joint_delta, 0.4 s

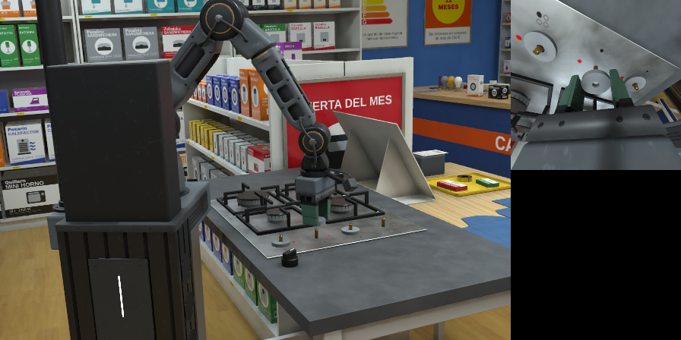R joints 93 33 118 0 29 23, 36 -393 58, 0 0 -100, -89 45 0, 43. Torso joints 574. Base. Camera -1248 -454 470, 96 15 -22, 14 -99 -5

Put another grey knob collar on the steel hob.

R500554491500453500487 B500500500
